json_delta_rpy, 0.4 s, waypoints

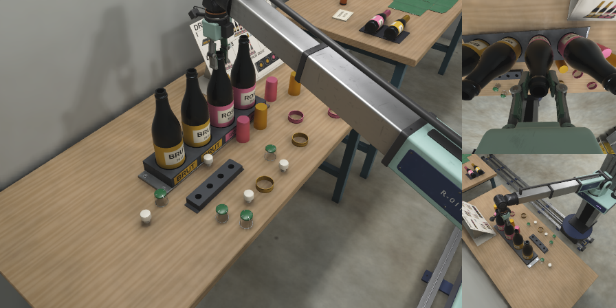R 942 -214 273, -2 1 -100, -2 -100 0, 35. Camera 263 581 911, 44 -56 -70, -78 -62 0

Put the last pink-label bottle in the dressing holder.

{"arm": {"position": {"x": -1.4, "y": 0.2, "z": 1.0}, "rotation": {"roll": -0.3, "pitch": 0.4, "yaw": 0.0}, "grip": 0.56}}
